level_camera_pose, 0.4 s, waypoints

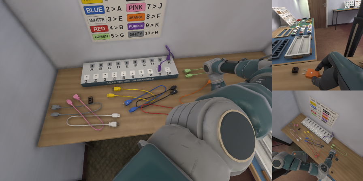R 504 625 324, 64 76 -16, -25 1 -97, 5, tips 15 31 124, 16 59 125, 7 44 64, -10 41 57, -21 41 51. Base. Head -45 57. Camera 691, 0 84 54, 100 0 0
R626656331564576484475501403005t500500500i500500500m500500500r500500500l500500500 B500500500 E500500

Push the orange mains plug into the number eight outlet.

R607640334542585469439501421000t503524491i505476489m500501499r499501500 B500499500
